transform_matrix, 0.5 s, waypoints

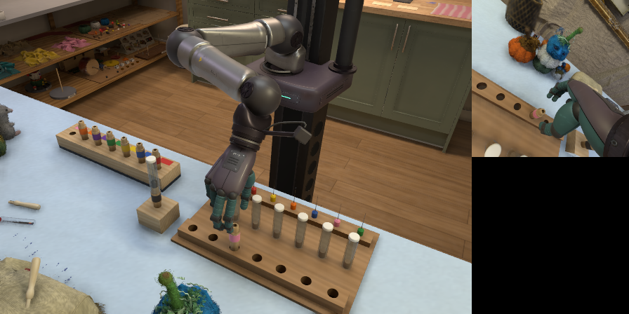R 635 288 127, 0 0 -100, 99 16 0, 55, tips 15 12 124, 24 81 125, 6 82 126, -10 40 66, -21 39 59. Base. Camera 1062 639 666, -63 -52 -58, -64 77 1
matrix: -0.160 0.987 0.003 0.635 0.987 0.160 -0.003 0.288 -0.004 0.002 -1.000 0.127; gripper: 0.055; thumb: 0.015 0.012 0.124; index: 0.024 0.081 0.125; middle: 0.006 0.082 0.126; ring: -0.010 0.040 0.066; little: -0.021 0.039 0.059
base: 0.000 0.000 0.000

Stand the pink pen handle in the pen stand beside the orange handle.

matrix: -0.162 0.987 0.011 0.636 0.987 0.162 0.003 0.286 0.001 0.011 -1.000 0.113; gripper: 0.045; thumb: 0.015 0.017 0.124; index: 0.024 0.076 0.125; middle: 0.006 0.077 0.125
